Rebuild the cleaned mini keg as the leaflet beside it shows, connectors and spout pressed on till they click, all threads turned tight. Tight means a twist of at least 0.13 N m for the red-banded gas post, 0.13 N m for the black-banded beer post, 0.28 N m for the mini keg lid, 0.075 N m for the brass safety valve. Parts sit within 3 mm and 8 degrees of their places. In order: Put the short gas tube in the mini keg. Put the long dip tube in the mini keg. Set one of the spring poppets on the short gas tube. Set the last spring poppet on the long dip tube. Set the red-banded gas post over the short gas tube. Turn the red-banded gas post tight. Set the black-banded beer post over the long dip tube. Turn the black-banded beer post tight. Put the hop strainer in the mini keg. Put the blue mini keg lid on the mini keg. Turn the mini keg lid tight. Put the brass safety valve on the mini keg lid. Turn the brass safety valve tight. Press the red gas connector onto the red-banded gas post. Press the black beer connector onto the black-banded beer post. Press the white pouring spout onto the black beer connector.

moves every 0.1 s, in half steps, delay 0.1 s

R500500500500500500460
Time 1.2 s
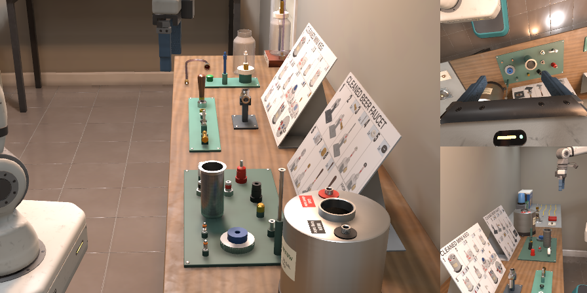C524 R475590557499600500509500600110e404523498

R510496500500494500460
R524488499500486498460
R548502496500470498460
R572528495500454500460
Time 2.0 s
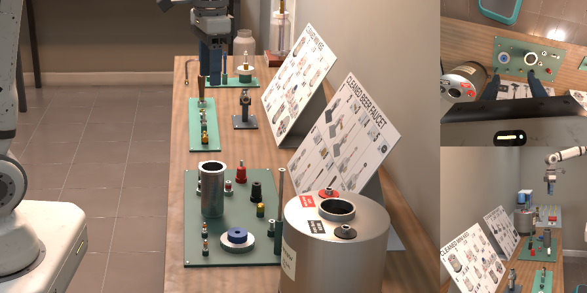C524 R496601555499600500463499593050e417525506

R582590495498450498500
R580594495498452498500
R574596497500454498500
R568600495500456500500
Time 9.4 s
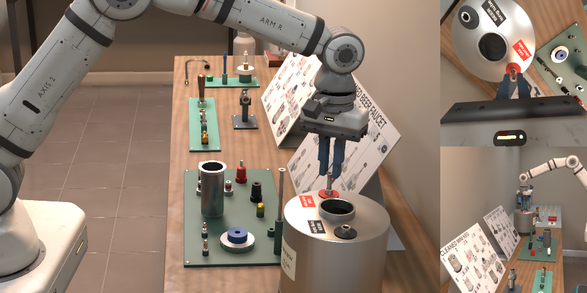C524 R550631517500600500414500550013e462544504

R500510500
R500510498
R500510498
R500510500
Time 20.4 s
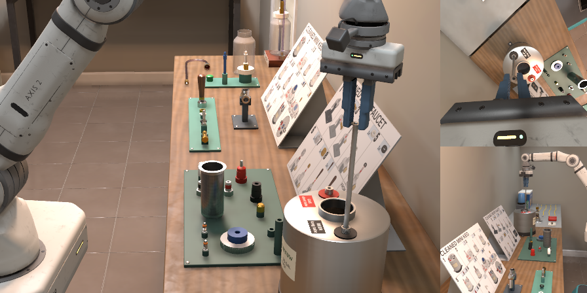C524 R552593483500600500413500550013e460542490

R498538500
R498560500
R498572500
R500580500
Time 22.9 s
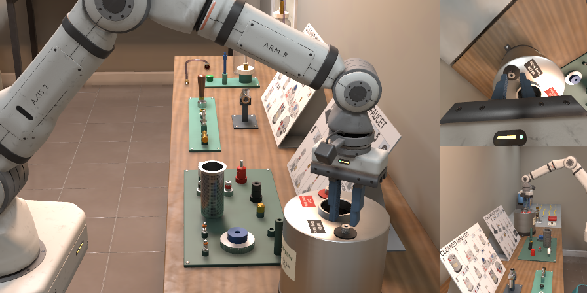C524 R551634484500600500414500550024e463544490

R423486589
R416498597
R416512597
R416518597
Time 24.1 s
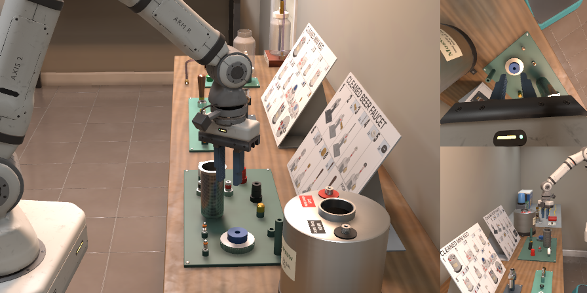C524 R502647540501600499414501550027e436530511

R454594554
R469592535
R485570519
R494542508
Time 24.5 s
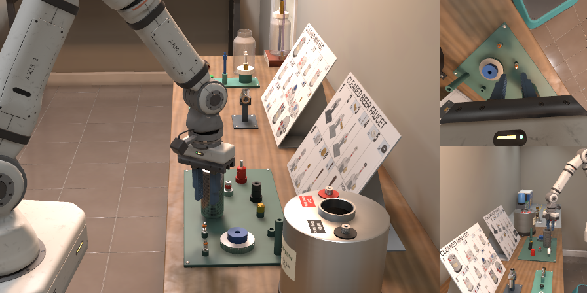C524 R492666551500600499414501550027e442535521

R500516502
R500504500
hold
hold
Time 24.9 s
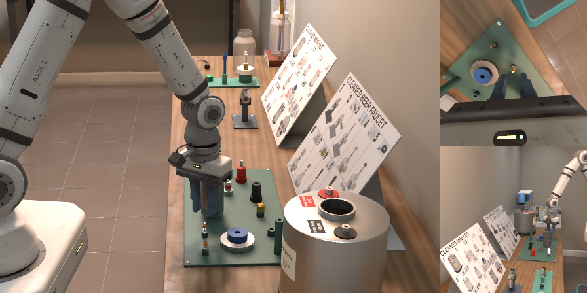C524 R491672552500600499414501550027e445537523

R500514496
R500530496
R500538496
R500536498
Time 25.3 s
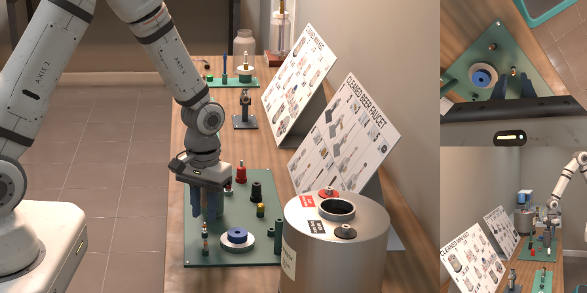C524 R491676552500600499414500550027e447539524

R498530498
R500524500502500500500
hold
R500504500
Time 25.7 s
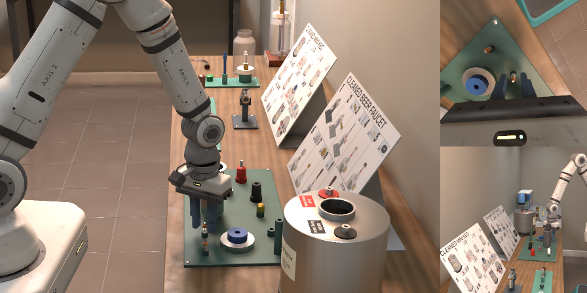C524 R491682552500600500414500550027e452542527

hold
R500500500500500500480
hold
R500498500
hold
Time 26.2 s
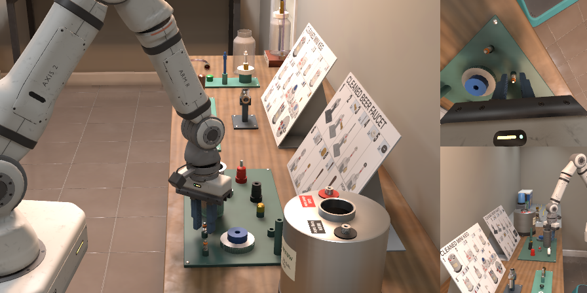C524 R491682552500600500414500550019e452542527

hold
hold
R500496500
R500486500
R500478500
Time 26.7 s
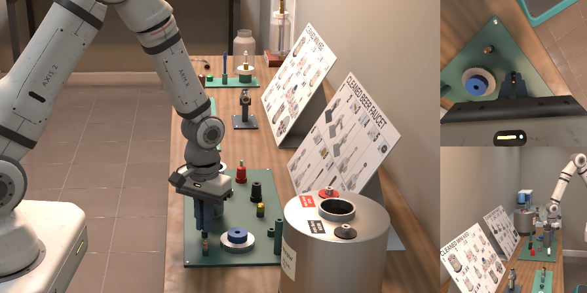C524 R491681552500600500414500550008e452542527

R500474500
R500480500
R500490500
hold
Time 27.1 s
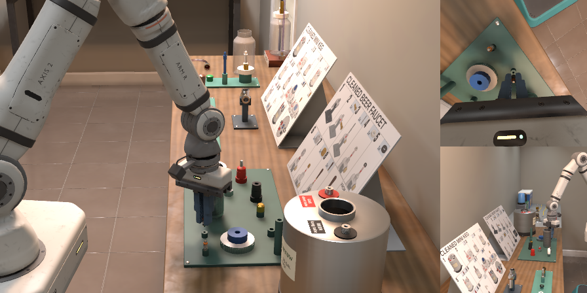C524 R491677552500600500414500550008e449540525

hold
R510472494
R521440485
R545416472
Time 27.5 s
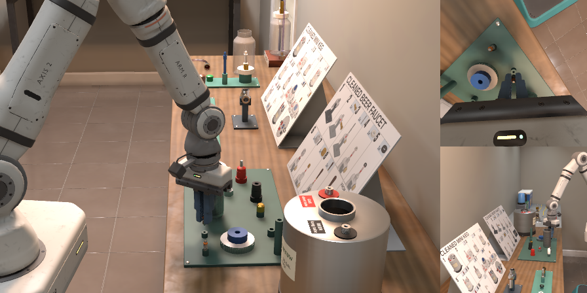C524 R492675551500600500414500550008e448539524

R565408461
R582408453498500500500
R586412447
R590420444
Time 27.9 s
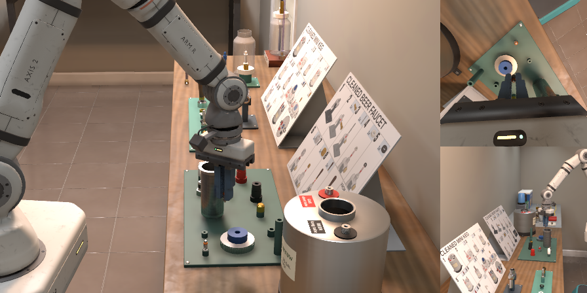C524 R504656544500600500414500550008e443534515

R594424444
R598430442
R598432440
R600440438
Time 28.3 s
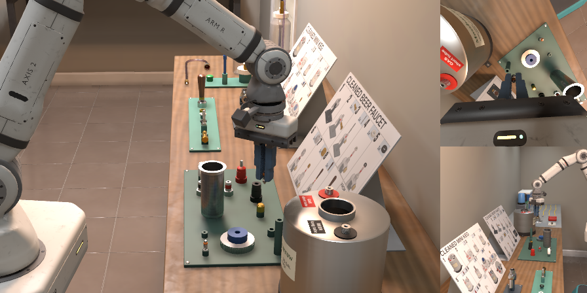C524 R524640532500600500413500550008e447535509

R600448440
R590468446
R572488457
R543504474
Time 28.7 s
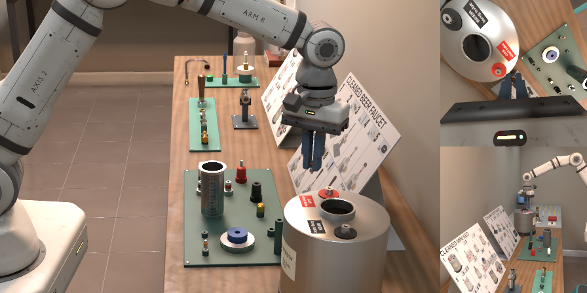C524 R546629519500600500413500550008e460542504

R518510489
R502508500
hold
hold
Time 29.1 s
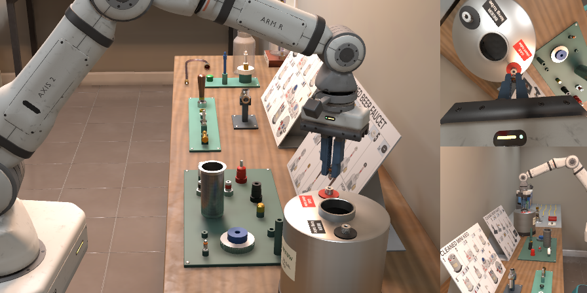C524 R550631517500600500413500550008e462544504

hold
R498506498
R500514498
R500516498
